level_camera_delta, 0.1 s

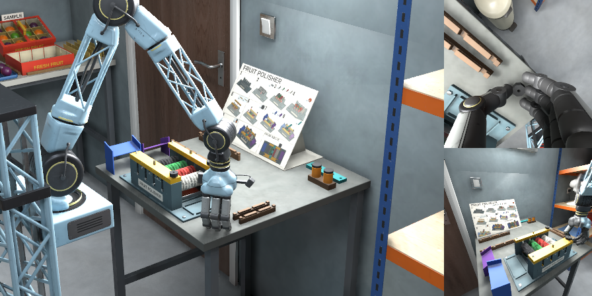R -9 1081 1933, -1 100 0, -24 0 -97, 21, tips 0 -22 175, 30 16 176, 0 23 178, -30 15 177. Base. Camera 1104, 0 40 92, 100 0 0

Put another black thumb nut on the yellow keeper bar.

R500499500500500500486t500506498i500499500m500491498r500500500 B500500500
